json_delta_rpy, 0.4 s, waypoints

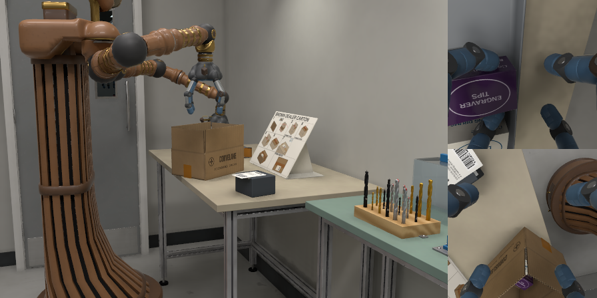R 479 -361 328, 0 0 -100, -61 80 0, 132, tips 0 -76 179, 75 0 179, 0 76 179, -75 0 179. L 646 644 55, -9 33 -94, -86 45 24, 76, tips 0 47 179, 50 2 179, -2 -48 180, -48 0 179. Base. Camera 285 -2208 467, 14 98 -16, 99 -14 0

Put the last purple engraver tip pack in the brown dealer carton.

{"right": {"position": {"x": -0.1, "y": 0.0, "z": 1.2}, "thumb": {"thumb_x": 0.0, "thumb_y": 0.3, "thumb_z": 0.0}, "index": {"index_x": 0.4, "index_y": 0.0, "index_z": 0.0}, "middle": {"middle_x": 0.0, "middle_y": 0.3, "middle_z": 0.0}, "ring": {"ring_x": -0.6, "ring_y": 0.0, "ring_z": 0.0}}, "left": {"position": {"x": -0.4, "y": 1.1, "z": 1.5}, "rotation": {"roll": 0.2, "pitch": 0.3, "yaw": -0.5}, "grip": 0.29, "thumb": {"thumb_x": 0.0, "thumb_y": -6.5, "thumb_z": -3.7}, "index": {"index_x": -13.1, "index_y": -1.2, "index_z": -5.6}, "middle": {"middle_x": 2.3, "middle_y": 13.8, "middle_z": -5.6}, "ring": {"ring_x": 11.5, "ring_y": 0.0, "ring_z": -5.0}}, "base": {"forward": 0.1, "left": 0.3, "turn_left": 0.0}}
